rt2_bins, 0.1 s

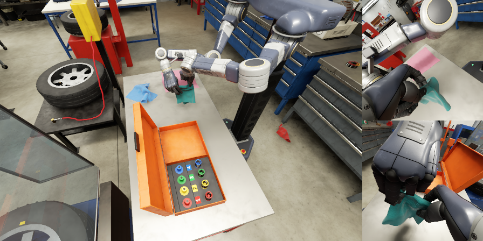R 486 13 152, -40 9 -91, 21 98 0, 0, tips 15 36 126, 25 50 126, 7 51 127, -10 43 56, -22 41 51. L 423 26 204, -6 1 -100, 15 99 0, 0, tips 13 -43 123, 23 -57 125, 7 -58 125, -10 -43 56, -22 -42 51. Base. Camera 670 765 817, -16 -62 -77, -97 26 -1

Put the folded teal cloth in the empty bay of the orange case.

0 130 130 130 126 121 135 255 128 128 128 128 128 128 128 128 128 128 128 128 128 128 128 128 129 128 128 126 134 255 128 128 128 128 128 128 128 128 128 128 128 128 128 128 128 128 128 128
